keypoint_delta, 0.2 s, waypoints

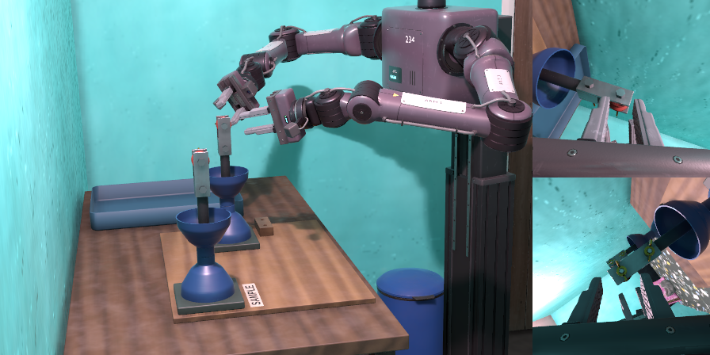R -105 371 1993, -26 26 -93, 51 86 10, 43. L -53 371 1854, -88 21 42, -25 -97 -6, 27. Base. Camera 683, -1 26 97, 100 3 0

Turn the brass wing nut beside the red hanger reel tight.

R510490536501501499501501499 L534491484499501501499501501 B500500500
